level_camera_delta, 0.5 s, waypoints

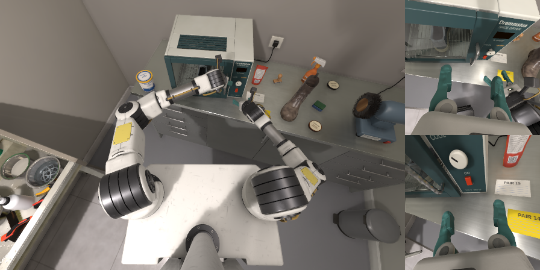R 210 771 572, -12 58 81, 99 0 15, 72. L 83 617 571, 23 73 65, 94 1 -34, 72. Camera 890, -1 90 43, 100 1 0

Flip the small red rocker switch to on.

R499498498501499500500 L500500500500500499500
